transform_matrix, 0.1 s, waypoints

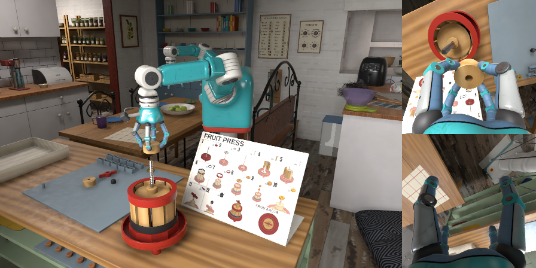R 394 -281 319, 0 0 -100, 0 100 0, 126, tips 0 -73 123, 72 0 123, 0 72 123, -72 0 123. L 203 747 299, 1 0 -100, 99 12 1, 47, tips 0 30 123, 30 0 123, 0 -30 123, -30 0 123. Base. Camera -94 1620 632, 15 -94 -31, -99 -15 0
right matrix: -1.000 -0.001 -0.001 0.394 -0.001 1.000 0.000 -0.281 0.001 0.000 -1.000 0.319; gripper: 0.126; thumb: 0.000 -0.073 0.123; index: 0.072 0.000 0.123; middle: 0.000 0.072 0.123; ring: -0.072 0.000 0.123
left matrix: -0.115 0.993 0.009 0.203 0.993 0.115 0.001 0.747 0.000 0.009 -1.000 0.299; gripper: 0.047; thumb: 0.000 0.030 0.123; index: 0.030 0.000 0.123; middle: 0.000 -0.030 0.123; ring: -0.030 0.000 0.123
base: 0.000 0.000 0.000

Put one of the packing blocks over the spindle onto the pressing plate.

left matrix: -0.178 0.984 0.007 0.189 0.984 0.178 0.008 0.767 0.006 0.008 -1.000 0.308; gripper: 0.033; thumb: 0.000 0.015 0.117; index: 0.009 0.000 0.115; middle: 0.000 -0.008 0.114; ring: -0.008 0.000 0.114
